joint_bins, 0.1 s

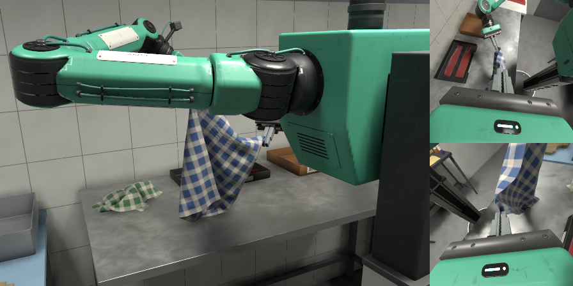R joints 73 42 -87 103 129 -66 -77, 465 -48 228, -48 66 -58, 83 56 -4, 2. L joints 107 73 -92 121 138 -64 -50, 450 208 452, -3 -77 -64, -100 4 0, 2. Torso joints 780. Base. Camera -506 677 567, 85 -46 -27, -48 -87 -3

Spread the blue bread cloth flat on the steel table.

130 136 129 135 127 132 135 9 128 128 128 129 128 129 128 10 128 128 128 128
